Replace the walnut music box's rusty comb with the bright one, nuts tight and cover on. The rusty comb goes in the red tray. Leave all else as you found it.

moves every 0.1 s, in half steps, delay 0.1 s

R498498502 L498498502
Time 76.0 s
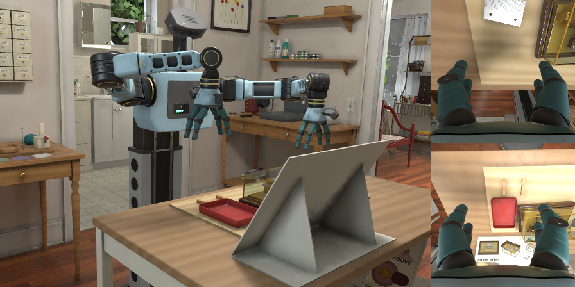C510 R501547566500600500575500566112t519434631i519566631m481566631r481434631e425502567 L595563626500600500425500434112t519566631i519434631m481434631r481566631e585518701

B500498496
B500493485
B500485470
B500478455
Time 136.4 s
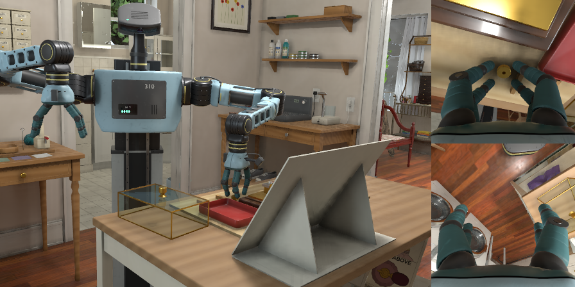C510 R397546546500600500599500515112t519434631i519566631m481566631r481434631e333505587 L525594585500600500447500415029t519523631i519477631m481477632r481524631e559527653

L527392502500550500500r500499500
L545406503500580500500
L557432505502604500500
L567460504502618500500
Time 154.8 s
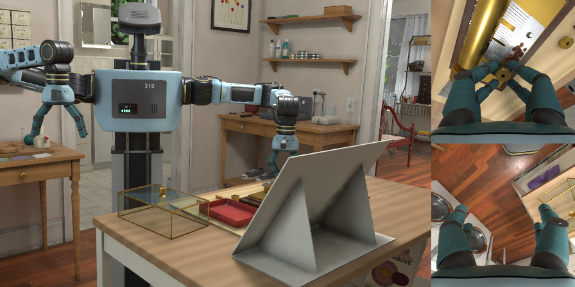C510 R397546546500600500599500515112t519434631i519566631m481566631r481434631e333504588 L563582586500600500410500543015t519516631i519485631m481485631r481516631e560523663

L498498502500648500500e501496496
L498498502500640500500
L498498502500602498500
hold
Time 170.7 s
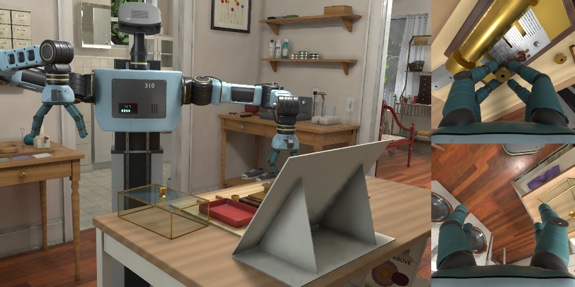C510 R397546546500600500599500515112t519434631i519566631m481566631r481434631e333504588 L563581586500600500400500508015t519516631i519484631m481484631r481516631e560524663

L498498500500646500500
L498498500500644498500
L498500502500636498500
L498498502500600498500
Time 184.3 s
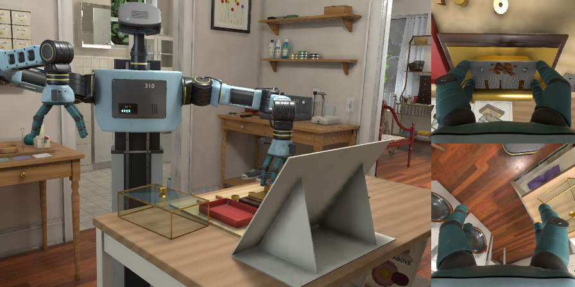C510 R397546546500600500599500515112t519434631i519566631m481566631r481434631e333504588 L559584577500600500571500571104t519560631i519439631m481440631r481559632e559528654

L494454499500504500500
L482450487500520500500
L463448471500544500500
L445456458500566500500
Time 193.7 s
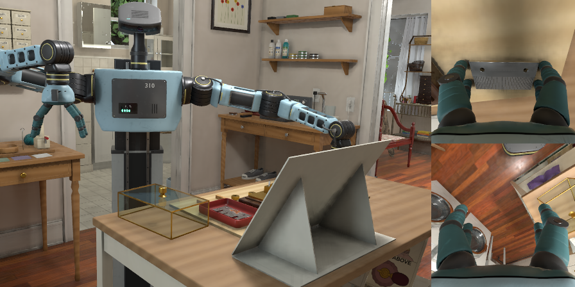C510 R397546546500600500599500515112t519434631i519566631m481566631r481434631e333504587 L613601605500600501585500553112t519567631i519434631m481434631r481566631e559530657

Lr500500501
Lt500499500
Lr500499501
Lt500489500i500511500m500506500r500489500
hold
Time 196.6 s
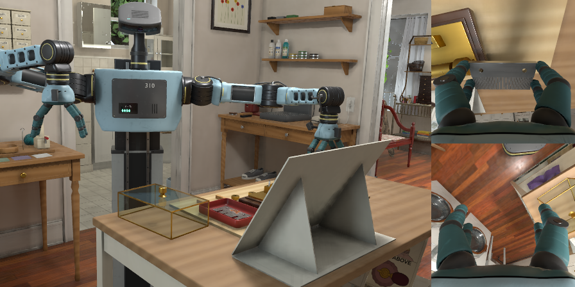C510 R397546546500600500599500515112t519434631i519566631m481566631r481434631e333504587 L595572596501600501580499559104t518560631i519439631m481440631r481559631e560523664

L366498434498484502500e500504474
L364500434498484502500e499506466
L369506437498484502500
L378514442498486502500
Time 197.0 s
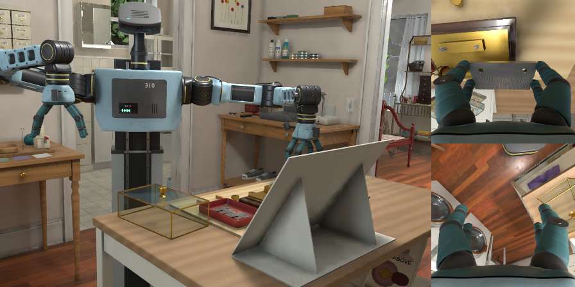C510 R397546546500600500599500515112t519434631i519566631m481566631r481434631e333504587 L574572585501600500575499566104t518560631i519439631m481440631r481559631e560524660

L402524455498488502500
L435530470
L463528485
hold
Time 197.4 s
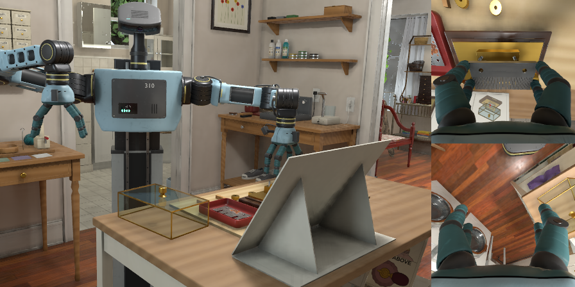C510 R397546546500600500599500515112t519434631i519566631m481566631r481434631e333504588 L560576578501600500570500571104t518560631i519439631m481440631r481559631e560526655

L492506501500500500500
hold
L498498500
hold
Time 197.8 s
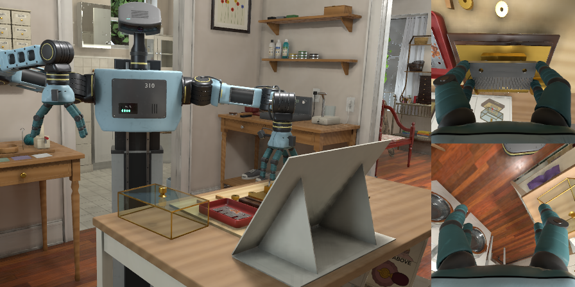C510 R397546546500600500599500515112t519434631i519566631m481566631r481434631e333504588 L559578577500600500570500571104t518560631i519439631m481440631r481559631e560526654

Lt500485503i500523504m500519504r500480503
L498498502
L499506504498500498500
L497516507495502497500
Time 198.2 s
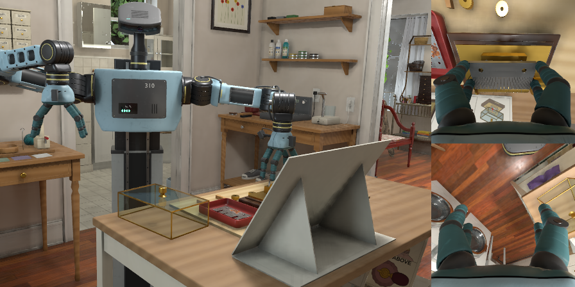C510 R397546546500600500599500515112t519434631i519566631m481566631r481434631e333504588 L559578577500600500570500571104t518559631i519438631m481439631r481558631e559526654

L499522506
L499522506
L499520504498500500500
L498518502
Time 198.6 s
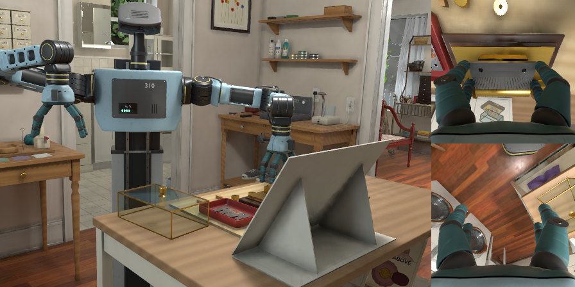C510 R397546546500600500599500515112t519434631i519566631m481566631r481434631e333504588 L559582578502600498571500570104t518559631i519438631m481439631r481558631e560527656

L498518502
L498516502
hold
hold
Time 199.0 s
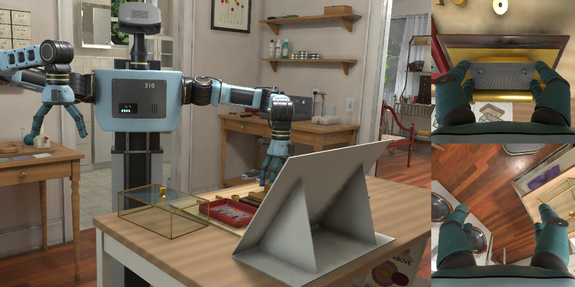C510 R397546546500600500599500515112t519434631i519566631m481566631r481434631e333504588 L559585578501600498571501571104t518559631i519438631m481439631r481558631e560527656

hold
L498500500t500490502i500518503m500514502r500486502
Lt500497501i500506502m500505501r500495501
Lt500501500i500499500m500499500r500501500
Lt500503500i500497500m500497500r500503500
L498500502t500504500i500496500m500496500r500505500
Lt500505500r500506500
hold
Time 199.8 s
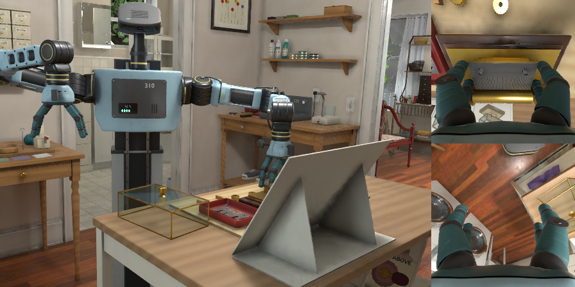C510 R397546546500600500599500515112t519434631i519566631m481566631r481434631e333504588 L559585578501600498571501571112t518564631i519434630m481435631r481563631e560527656

hold
L498496502
L498486500
L498474500i500501500
L498464500
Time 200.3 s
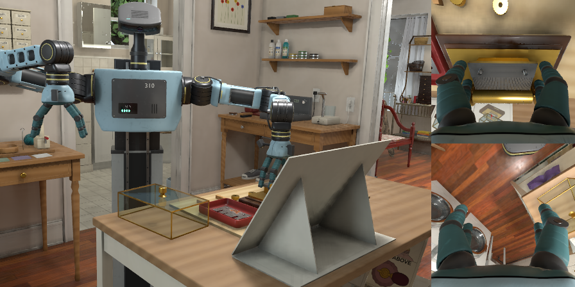C510 R397546546500600500599500515112t519434631i519566631m481566631r481434631e333504588 L559585578501600498571501571112t518567631i519433630m481434631r481567631e560527656

L498462502
L498470502
hold
hold
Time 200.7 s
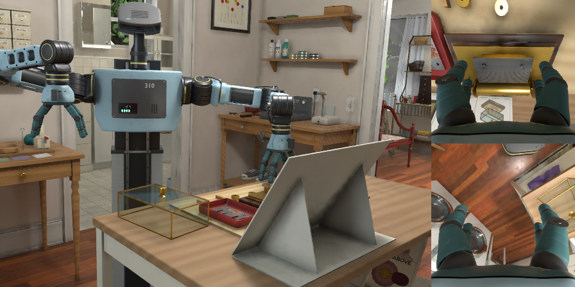C510 R397546546500600500599500515112t519434631i519566631m481566631r481434631e333504588 L559580578501600497571501571112t518567631i519434631m481434631r481567631e560526656

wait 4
L500500502
hold
hold
hold
L491490505500502500500t500493500i500507500m500507500r500493500
L479484507500506500500t500487500i500513500m500513500r500487500
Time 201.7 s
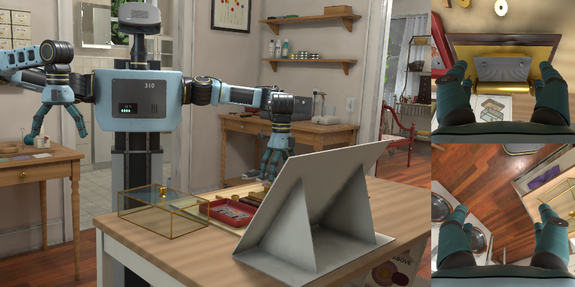C510 R397546546500600500599500515112t519434631i519566631m481566631r481434631e333504588 L559579578501600498571501571112t518567631i519434631m481434631r481567631e560526656

L451478512500512500500t500488500i500513500m500512500r500487500
L422480518502520500500t500488500i500513500m500512500r500488500
L394486523502526500500t500488500i500513500m500512500r500488500
L376498525504532501500t500488500i500513500m500512500r500488500
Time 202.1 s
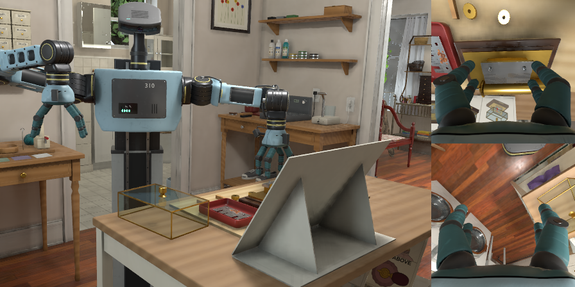C510 R397546546500600500599500515112t519434631i519566631m481566631r481434631e333504588 L553577579501600498574501567088t518552631i519448631m481448631r481553631e560526657

L371522528504534501500t500488500i500512500m500512500r500488500
L379546527505532503500t500488500i500512500m500512500r500488500
L406572521503524504500t500488500i500512500m500512500r500488500
L435588514503516504500t500488500i500512500m500512500r500488500e495522483
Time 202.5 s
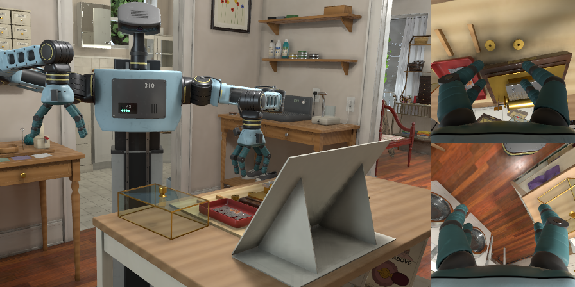C510 R397546546500600500599500515112t519434631i519566631m481566631r481434631e333504587 L534579583502600499585499553057t518537631i519463631m481462631r481539631e560527655

L465580509t500488500i500512500m500512500r500488500e496516488
L483560507t500493500i500511500m500512500r500488500
L495534505t500495500i500505500m500506500r500495500
Lt500497500i500504500m500505500r500495500
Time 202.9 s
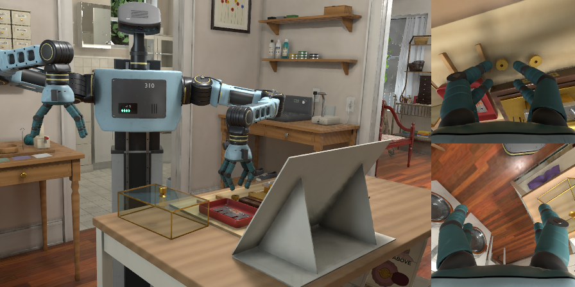C510 R397546546500600500599500515112t519434631i519566631m481566631r481434631e333504587 L526592585500600500588500547028t518522631i519478631m481477631r481524631e559530653

Lt500497499i500503499m500504499r500496499
Lt500494498i500509497m500510497r500490497
Lt500498499i500503499m500503499r500497499
Lt500495499i500507498m500507498r500493498
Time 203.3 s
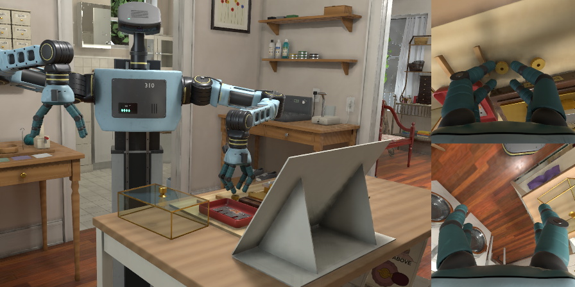C510 R397546546500600500599500515112t519434631i519566631m481566631r481434631e333504588 L525594585500600500588500547020t518518630i519482630m481482630r481519630e559530653

L498502500t500502501i500498501m500499501r500501501
L496508501t500498500i500504499m500504499r500496499
L496518501t500501501i500499501m500499501r500501501
L496528501498500500500t500496499i500505499m500506499r500495499
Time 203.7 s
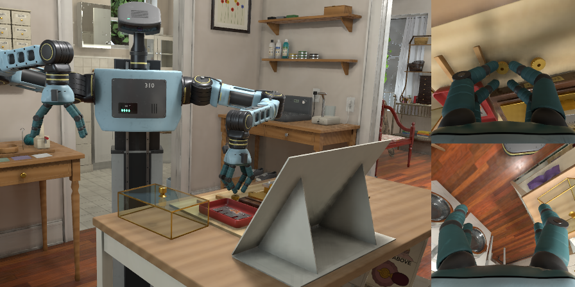C510 R397546546500600500599500515112t519434631i519566631m481566631r481434631e333504588 L525594585500600500588500547015t518516630i519485629m481486630r481515630e559531653

L496532501t500500501i500500501m500500501r500500501
L496528501t500501501i500497502m500496502r500503502
L498520502m500495502r500504502
Li500497501m500496501
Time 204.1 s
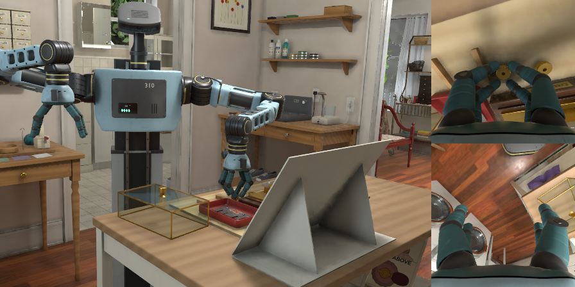C510 R397546546500600500599500515112t519434631i519566631m481566631r481434631e333504588 L525599585500600500588500547014t518516631i519485630m481486631r481515631e558532653

L498504502
hold
hold
hold
Lt500495500i500505500m500506500r500494500
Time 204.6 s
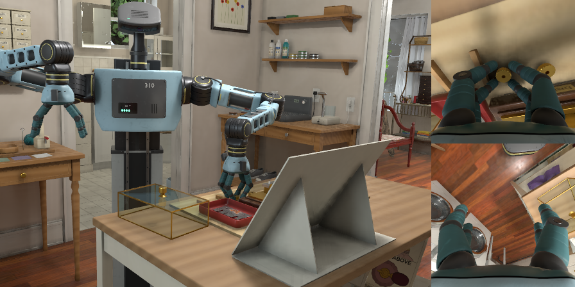C510 R397546546500600500599500515112t519434631i519566631m481566631r481434631e333504588 L525600585500600500588500547016t518516631i519483631m481483631r481516631e558532653

hold
Lt500495500i500505500m500506500r500494500
Lt500495500i500505500m500506500r500494500
Lt500495500i500505500m500506500r500494500
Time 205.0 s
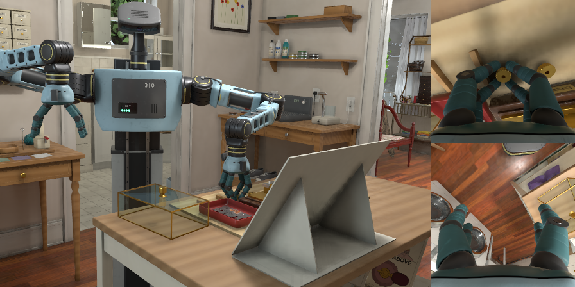C510 R397546546500600500599500515112t519434631i519566631m481566631r481434631e333504588 L525600585500600500588500547006t518511631i519488631m481489631r481511631e558532653

Lt500495500i500505500m500506500r500494500
Lt500499500i500505500
Lt500498499i500503499m500505498r500496498
L500494502t500497498i500505497m500506496r500494496
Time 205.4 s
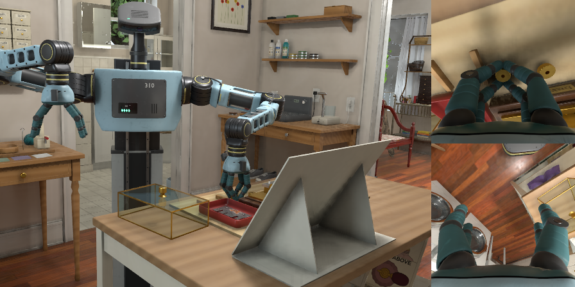C510 R397546546500600500599500515112t519434631i519566631m481566631r481434631e333504588 L525600585500600500588500547000t519507632i519493632m481493632r481507632e558532653

L500484502t500495498i500506497m500508496r500492496
L500464502
L502442500
L513420494500492500500
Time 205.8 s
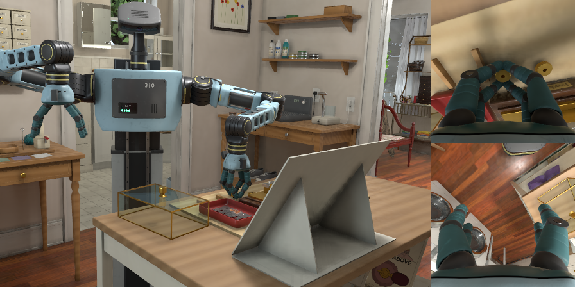C510 R397546546500600500599500515112t519434631i519566631m481566631r481434631e333504588 L525597585500600499588501547000t519506631i519493631m481494631r481506631e559532653

L530402487500482500500
L557400475500466500500
L584414465500450500500
L600440456502440500500
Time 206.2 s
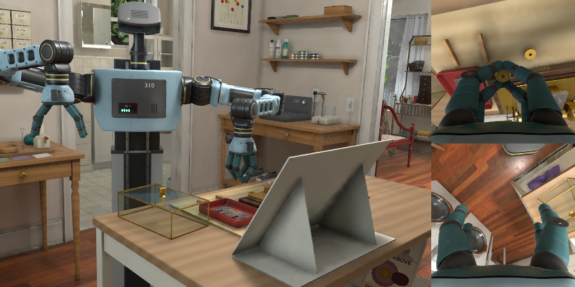C510 R397546546500600500599500515112t519434631i519566631m481566631r481434631e333504588 L532581581500600499580501560000t519506631i519493631m481494631r481506631e559528653

L606462455502436500500
L593478459500444500500
L570488471500456498500
L546492481500472498500
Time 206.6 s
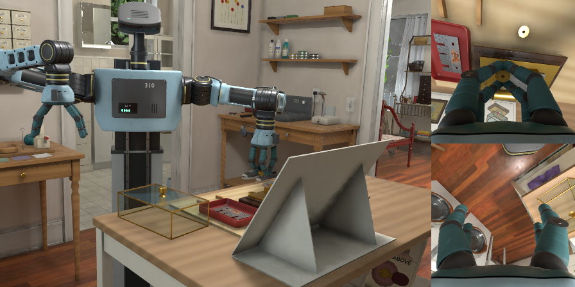C510 R397546546500600500599500515112t519434631i519566631m481566631r481434631e333504588 L548576574499600500558501582000t519506631i519493631m481494631r481506631e559527650

hold
hold
hold
hold
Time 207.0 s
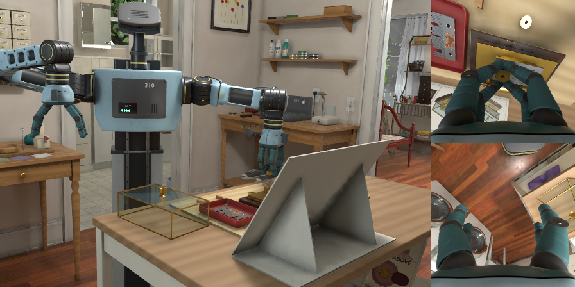C510 R397546546500600500599500515112t519434631i519566631m481566631r481434631e333504588 L551576573500600500552500585000t519506631i519493631m481494631r481506631e558527649

hold
L498508502
L499516504
L501522504
L501522504
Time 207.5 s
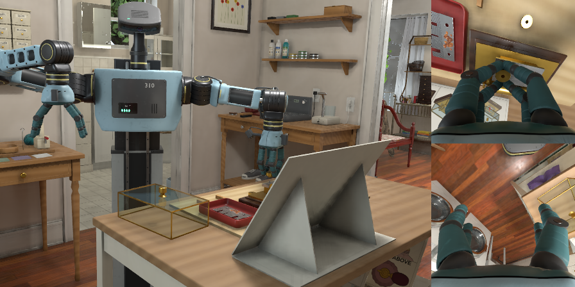C510 R397546546500600500599500515112t519434631i519566631m481566631r481434631e333504588 L551577573500600500552500585000t519506631i519493631m481494631r481506631e558528649

L500520502
L498516502
L498514502
L498510502
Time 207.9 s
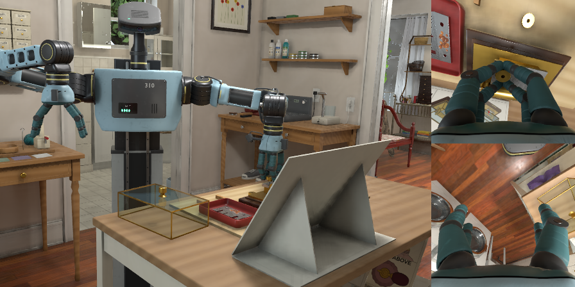C510 R397546546500600500599500515112t519434631i519566631m481566631r481434631e333504588 L551581573500600500552500585000t519506631i519493631m481494631r481506631e558529649

L498506502i500505498m500506498r500494498
hold
hold
L500502500500514500500t500491495i500514493m500516492r500485492
L498500500500536500500t500482490i500526484m500528482r500472482
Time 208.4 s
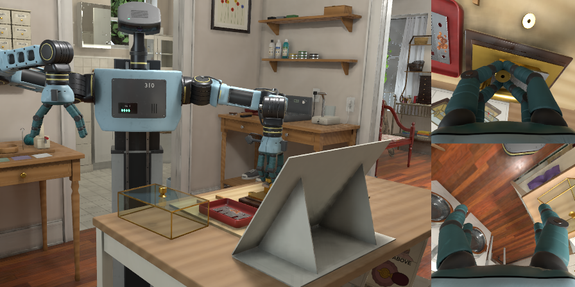C510 R397546546500600500599500515112t519434631i519566631m481566631r481434631e333504588 L551582573500600500552500585000t519506631i519493631m481494632r481506631e558529649

L498500500500572498500t500475483i500536472m500538470r500462470
L500500500498604498500t500474482i500538469m500539467r500461467
L500498500500628500500t500473480i500538465m500540463r500460463
L500498500500638500500t499471477i500541459m500542457r500458457e500496498
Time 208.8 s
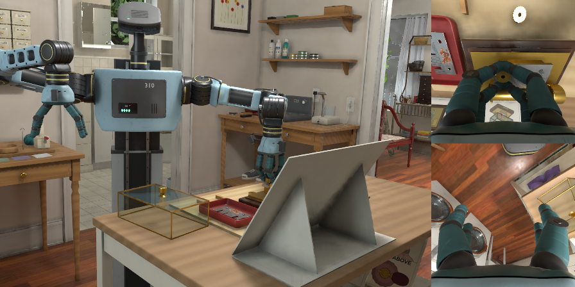C510 R397546546500600500599500515112t519434631i519566631m481566631r481434631e333504587 L551582573500600500582500558000t519503629i519496630m481497630r481503630e558529650

L500498500500642500500t499470476i500543456m500544454r500456454
L500498500500644500500
L500498500500644498500
L498500500500644498500i500543455m500543454
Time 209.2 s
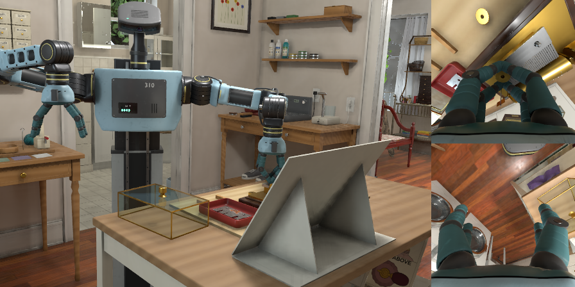C510 R397546546500600500599500515112t519434631i519566631m481566631r481434631e333504587 L551582573500600500600500493000t519500627i519495630m481497630r481503630e558528649

L498500502500644498500t499473479i500544454
L498500502500644500500
L498500502500644500500
L498498502500644500500r500456453
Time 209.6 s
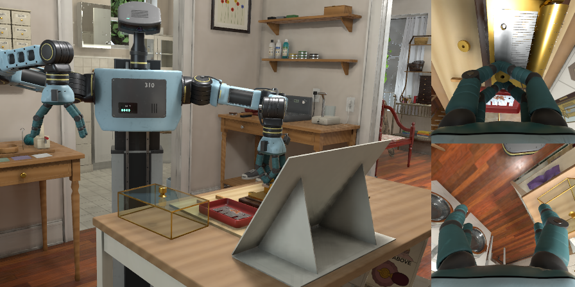C510 R397546546500600500599500515112t519434631i519566631m481566631r481434631e333504587 L551582573500600500565500424000t519500627i519494631m481497630r481504631e558528649

L498498502500644500500t500473479i500545453e500496498
L500498502500644500500
L500500502500644500500
L500500502500642500500i500546452
